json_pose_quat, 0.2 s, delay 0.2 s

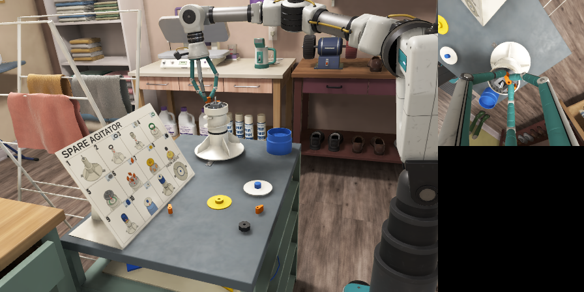R 689 -329 231, -10 3 -99, 28 -96 -6, 14, tips 0 -19 200, 0 1 199, -18 10 199. Base. Camera 214 843 586, 32 -86 -41, -95 -32 -7
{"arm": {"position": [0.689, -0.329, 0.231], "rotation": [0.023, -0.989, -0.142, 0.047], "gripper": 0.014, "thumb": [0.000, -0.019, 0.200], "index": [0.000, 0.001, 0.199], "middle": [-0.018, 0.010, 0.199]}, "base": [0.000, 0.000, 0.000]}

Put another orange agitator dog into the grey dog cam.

{"arm": {"position": [0.689, -0.328, 0.221], "rotation": [0.023, -0.987, -0.150, 0.048], "gripper": 0.000, "thumb": [0.000, -0.014, 0.198], "index": [-0.002, 0.000, 0.198], "middle": [-0.012, 0.005, 0.197]}}
